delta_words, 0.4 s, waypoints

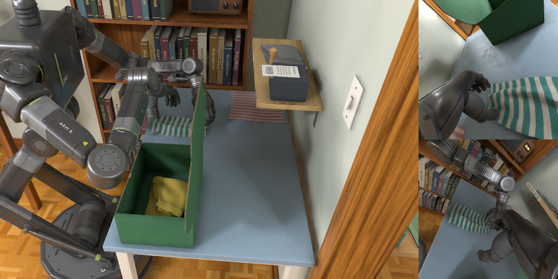R -158 670 1018, 4 100 8, 40 -9 91, 65, tips 15 7 124, 21 87 125, 4 87 126, -13 87 121, -27 89 109. L -27 810 1155, 1 100 -1, -40 1 92, 55, tips 15 -12 124, 21 -81 126, 4 -81 125, -12 -82 121, -27 -84 109. Base. Camera 1623, 1 62 78, 100 -1 0

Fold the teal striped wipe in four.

R right 1 tipaway 0 open 1t500499500i500500500m500500500r500500500l500500500 L left 2 away 3 ccw 26 close 1t500500500i500500500m500500500r500500500l500500500 B500500500
